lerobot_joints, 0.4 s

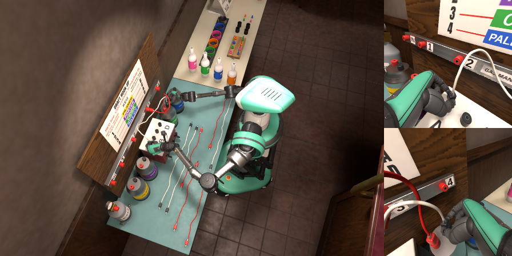R joints 45 12 -39 94 -5 -76 106, 650 -44 274, 57 48 -67, 65 -76 -1, 6, tips 16 32 124, 16 60 125, 7 45 63, -10 43 56, -22 42 51. L joints 80 64 -88 99 24 -45 131, 651 295 263, 60 -43 -68, -63 -77 -7, 7, tips 17 -30 124, 16 -58 125, 7 -45 63, -10 -43 56, -22 -42 51. Torso joints 293. Base. Camera 100 830 1857, 18 -41 -89, -95 -32 -4
{"right_j1.pos": 44.6, "right_j2.pos": 12.4, "right_j3.pos": -39.0, "right_j4.pos": 93.9, "right_j5.pos": -4.8, "right_j6.pos": -75.6, "right_j7.pos": 106.5, "right_grip.pos": 6, "right_thumb_x.pos": 16.0, "right_thumb_y.pos": 31.6, "right_thumb_z.pos": 123.7, "right_index_x.pos": 16.4, "right_index_y.pos": 59.8, "right_index_z.pos": 125.1, "right_middle_x.pos": 6.7, "right_middle_y.pos": 44.9, "right_middle_z.pos": 63.0, "right_ring_x.pos": -10.1, "right_ring_y.pos": 43.1, "right_ring_z.pos": 55.6, "right_little_x.pos": -22.0, "right_little_y.pos": 42.1, "right_little_z.pos": 50.7, "left_j1.pos": 79.8, "left_j2.pos": 63.9, "left_j3.pos": -87.9, "left_j4.pos": 99.2, "left_j5.pos": 24.4, "left_j6.pos": -45.5, "left_j7.pos": 131.0, "left_grip.pos": 7, "left_thumb_x.pos": 16.6, "left_thumb_y.pos": -29.9, "left_thumb_z.pos": 123.9, "left_index_x.pos": 15.8, "left_index_y.pos": -58.0, "left_index_z.pos": 125.2, "left_middle_x.pos": 6.8, "left_middle_y.pos": -45.1, "left_middle_z.pos": 62.6, "left_ring_x.pos": -10.0, "left_ring_y.pos": -43.2, "left_ring_z.pos": 55.8, "left_little_x.pos": -21.8, "left_little_y.pos": -41.7, "left_little_z.pos": 50.6, "t1.pos": 293.0, "forward.pos": 0.0, "left.pos": 0.0, "turn_left.pos": 0.0}

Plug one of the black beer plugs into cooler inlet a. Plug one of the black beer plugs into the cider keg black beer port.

{"right_j1.pos": 43.4, "right_j2.pos": 12.3, "right_j3.pos": -39.3, "right_j4.pos": 92.8, "right_j5.pos": -5.8, "right_j6.pos": -73.7, "right_j7.pos": 107.2, "right_grip.pos": 0, "right_thumb_x.pos": 21.7, "right_thumb_y.pos": 65.8, "right_thumb_z.pos": 107.6, "right_index_x.pos": 22.3, "right_index_y.pos": 25.7, "right_index_z.pos": 106.0, "right_middle_x.pos": 6.7, "right_middle_y.pos": 45.0, "right_middle_z.pos": 63.0, "right_ring_x.pos": -10.2, "right_ring_y.pos": 43.4, "right_ring_z.pos": 55.4, "right_little_x.pos": -21.6, "right_little_y.pos": 42.1, "right_little_z.pos": 50.7, "left_j1.pos": 78.4, "left_j2.pos": 63.2, "left_j3.pos": -88.5, "left_j4.pos": 97.9, "left_j5.pos": 22.1, "left_j6.pos": -44.2, "left_j7.pos": 132.8, "left_grip.pos": 0, "left_thumb_x.pos": 19.9, "left_thumb_y.pos": -64.9, "left_thumb_z.pos": 107.9, "left_index_x.pos": 23.4, "left_index_y.pos": -23.1, "left_index_z.pos": 105.4, "left_middle_x.pos": 6.7, "left_middle_y.pos": -45.3, "left_middle_z.pos": 63.2, "left_ring_x.pos": -10.1, "left_ring_y.pos": -43.4, "left_ring_z.pos": 55.7, "left_little_x.pos": -21.4, "left_little_y.pos": -41.7, "left_little_z.pos": 50.5, "t1.pos": 293.2, "forward.pos": -0.1, "left.pos": -0.1, "turn_left.pos": 0.0}
